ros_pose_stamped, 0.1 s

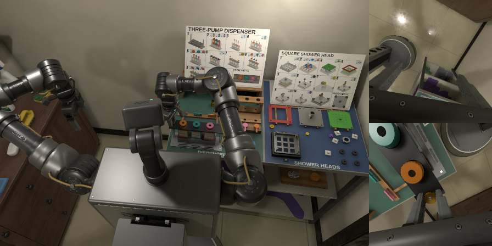R 505 56 992, 1 0 -100, -93 36 0, 22. L 380 420 1166, 0 0 -100, 99 16 0, 110. Base. Camera -260 -150 2057, 58 11 -81, 11 -99 -6
right_pose: {position: {x: 0.5047, y: 0.0555, z: 0.9918}, orientation: {x: -0.564, y: 0.826, z: 0.000, w: 0.004}}
right_gripper: {position: 0.0224}
left_pose: {position: {x: 0.3802, y: 0.4203, z: 1.1664}, orientation: {x: 0.650, y: 0.760, z: 0.001, w: 0.000}}
left_gripper: {position: 0.1100}
base: {forward: 0.0000, left: 0.0000, turn_left: 0.000}

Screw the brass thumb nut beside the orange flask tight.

right_pose: {position: {x: 0.5042, y: 0.0550, z: 0.9917}, orientation: {x: -0.471, y: 0.882, z: 0.002, w: 0.003}}
right_gripper: {position: 0.0167}
left_pose: {position: {x: 0.3803, y: 0.4202, z: 1.1663}, orientation: {x: 0.650, y: 0.760, z: 0.001, w: 0.000}}
base: {forward: 0.0001, left: 0.0000, turn_left: 0.000}
